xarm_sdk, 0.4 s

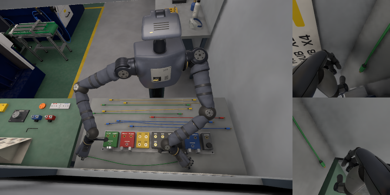R 460 -599 104, -18 -61 -78, 97 -23 -5, 12, tips 17 27 106, 18 65 107, 6 43 74, -10 40 66, -21 39 59. L 591 124 69, -7 76 -64, -100 -9 0, 9, tips 17 -30 107, 18 -65 108, 6 -43 74, -10 -40 66, -22 -39 60. Base. Camera 634 -98 1053, -49 -1 -87, 11 99 -8
right.set_servo_cartesian([460.4, -598.8, 104.1, -176.7, 39.1, 78.6])
right.set_gripper_position(111)
right.move_thumb(17.0, 26.9, 106.1)
right.move_index(17.7, 65.3, 107.0)
right.move_middle(6.0, 43.5, 73.9)
right.move_ring(-9.7, 40.3, 65.5)
right.move_little(-21.3, 39.0, 59.4)
left.set_servo_cartesian([590.9, 124.2, 68.9, 179.7, 49.9, -85.0])
left.set_gripper_position(83)
left.move_thumb(17.5, -29.6, 106.6)
left.move_index(17.7, -64.7, 107.7)
left.move_middle(6.4, -43.2, 74.5)
left.move_ring(-10.0, -40.2, 66.5)
left.move_little(-21.5, -39.4, 59.7)
base.move(0.0, 0.0, 0.0)

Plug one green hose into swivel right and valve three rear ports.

right.set_servo_cartesian([470.9, -612.7, 102.2, -177.7, 41.4, 80.8])
right.set_gripper_position(54)
right.move_thumb(17.5, 33.6, 103.9)
right.move_index(18.6, 57.3, 104.6)
right.move_middle(5.8, 43.4, 72.6)
right.move_ring(-9.7, 40.2, 64.4)
right.move_little(-20.8, 39.0, 58.8)
left.set_servo_cartesian([590.9, 124.0, 68.9, 179.7, 49.9, -85.0])
left.set_gripper_position(82)
left.move_thumb(17.0, -29.7, 106.6)
left.move_index(17.6, -64.2, 107.7)
left.move_middle(6.4, -43.3, 75.0)
left.move_ring(-10.4, -40.2, 66.4)
left.move_little(-21.3, -39.5, 59.7)
